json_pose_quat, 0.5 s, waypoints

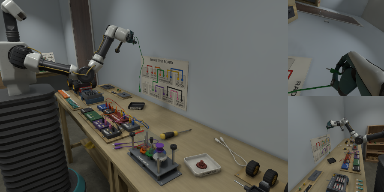R 709 -218 483, 92 17 -35, -5 94 34, 0, tips 18 36 106, 19 56 108, 7 45 62, -10 43 56, -22 41 51. Base. Camera -28 -1406 533, 53 79 -31, 82 -57 -3
{"arm": {"position": [0.709, -0.218, 0.483], "rotation": [0.549, 0.073, 0.818, 0.156], "gripper": 0.000, "thumb": [0.018, 0.036, 0.106], "index": [0.019, 0.056, 0.108], "middle": [0.007, 0.045, 0.062], "ring": [-0.010, 0.043, 0.056], "little": [-0.022, 0.041, 0.051]}, "base": [0.000, 0.000, 0.000]}

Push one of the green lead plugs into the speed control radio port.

{"arm": {"position": [0.709, -0.218, 0.482], "thumb": [0.021, 0.060, 0.090], "index": [0.024, 0.034, 0.091], "little": [-0.021, 0.041, 0.051]}, "base": [-0.025, 0.133, -0.001]}
